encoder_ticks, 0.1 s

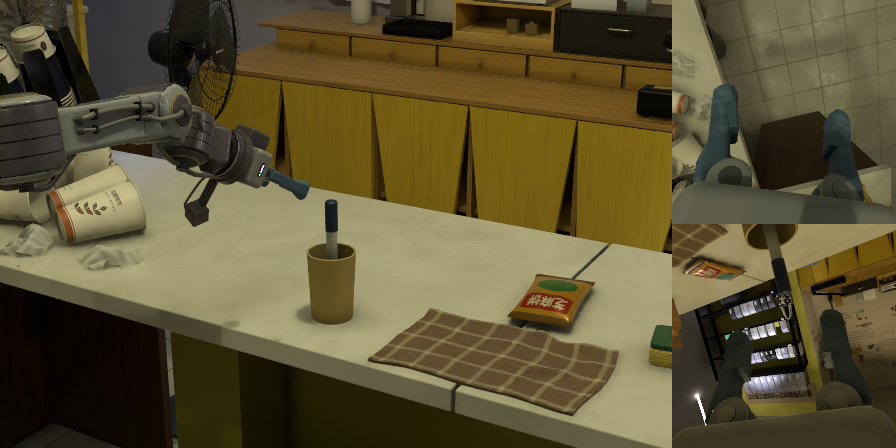R joints 140 76 33 90 29 12 113, 517 -502 227, 83 -18 -53, 23 97 3, 57. L joints 157 13 53 88 26 -77 85, 330 19 407, -15 -35 -92, -89 45 -3, 72. Torso joints 665. Camera -634 -1315 685, 79 50 -35, 53 -85 -1
3640,2911,2429,3071,2376,2181,3328,57,3834,2201,2652,3049,2342,1174,3011,72,665

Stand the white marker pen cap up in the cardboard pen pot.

done
